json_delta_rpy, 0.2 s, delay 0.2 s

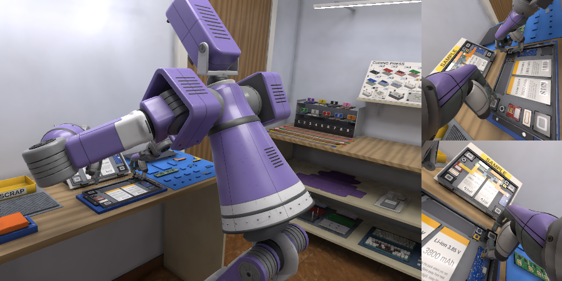R 480 28 827, 13 2 -99, 99 -1 13, 11, tips 18 28 107, 18 65 108, 6 43 67, -10 41 59. L 462 219 863, -1 1 -100, -71 71 2, 0, tips 21 -44 80, 17 -48 125, 7 -43 74, -10 -40 66. Base. Camera -536 728 1316, 64 -72 -25, -74 -67 5

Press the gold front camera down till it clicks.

{"right": {"position": {"x": 0.2, "y": -0.2, "z": -1.0}, "grip": 0.07}}
